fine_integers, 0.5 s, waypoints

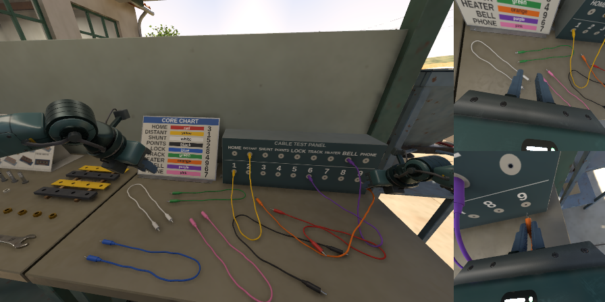R 663 -461 90, 64 -1 -77, 0 -100 1, 10. L 478 281 227, 60 -11 -79, -18 -98 1, 26. Base. Camera 121 11 467, 90 11 -43, 12 -99 0
66256,-46114,8951,29422,43,10719,1013,47820,28068,22723,29057,-2574,9830,2610,0,0,0

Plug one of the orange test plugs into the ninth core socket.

68361,-46131,8565,29402,30,10746,0,47820,28068,22725,29054,-2575,9830,2610,-2,-17,-1
